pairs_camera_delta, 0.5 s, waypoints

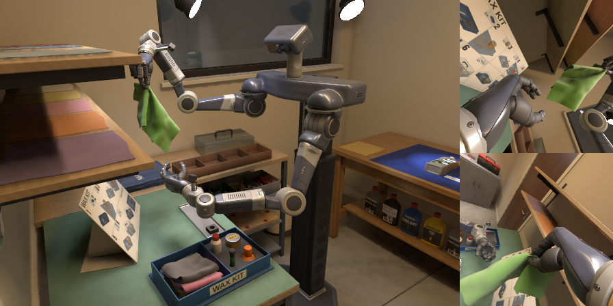R -327 -260 1252, 1 100 6, -8 6 -99, 0, tips 16 34 126, 18 50 125, 6 46 125, -10 43 56, -22 42 51. L -214 48 1255, -8 -66 75, 99 -12 0, 34, tips 15 -22 124, 24 -71 125, 6 -71 125, -9 -40 66, -21 -39 60. Base. Camera 1576, -3 -94 -35

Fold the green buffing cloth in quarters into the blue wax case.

R: position x=+0 y=+0 z=+0 thumb thumb_x=+2 thumb_y=+29 thumb_z=-11 index index_x=+1 index_y=-15 index_z=-6 middle middle_x=-1 middle_y=-11 middle_z=-6 ring ring_x=+0 ring_y=+0 ring_z=+0 little little_x=+0 little_y=+0 little_z=+0 | L: grip=-1 thumb thumb_x=+0 thumb_y=+0 thumb_z=+0 index index_x=+0 index_y=+1 index_z=+0 middle middle_x=+0 middle_y=+0 middle_z=+0 ring ring_x=+0 ring_y=+0 ring_z=-1 little little_x=+0 little_y=+0 little_z=+0 | base forward=+0 left=+0 turn_left=+0.0
